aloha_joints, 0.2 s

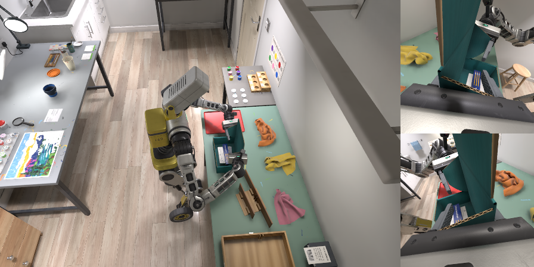R joints -1 49 -1 118 -73 62 -57, 391 -167 158, 28 90 -34, 95 -30 0, 66. L joints 37 23 -46 104 -91 55 -45, 404 -79 160, -1 -94 -33, -100 1 0, 66. Torso joints 401. Base. Camera -22 -977 1458, 13 60 -79, 97 -23 -1
[0.640, 0.401, -0.804, 1.816, -1.582, 0.966, -0.784, 0.60, -0.010, 0.848, -0.016, 2.063, -1.281, 1.075, -0.986, 0.60, 0.401, 0.000, 0.000, 0.000]

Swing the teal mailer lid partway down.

[0.645, 0.400, -0.809, 1.819, -1.592, 0.967, -0.772, 0.51, -0.005, 0.850, -0.021, 2.066, -1.288, 1.076, -0.985, 0.51, 0.401, 0.000, 0.000, 0.000]
